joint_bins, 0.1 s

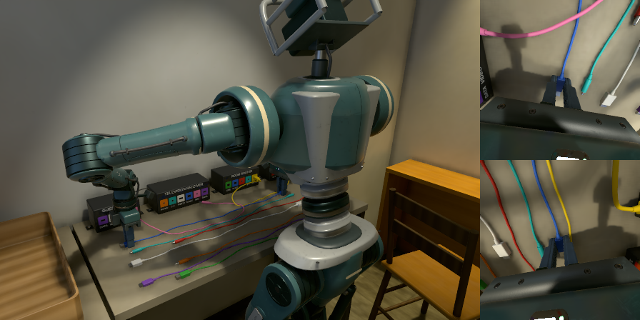R joints 85 48 -123 107 -106 57 -27, 389 -234 12, 0 0 -100, 100 3 0, 14. L joints 70 72 -104 100 -104 59 -57, 383 399 12, 0 1 -100, -100 -1 0, 14. Torso joints 447. Base. Camera -541 634 609, 77 -54 -34, -57 -82 1

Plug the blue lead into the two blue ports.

128 128 128 128 128 128 128 0 128 128 128 128 128 128 128 0 128 128 128 128
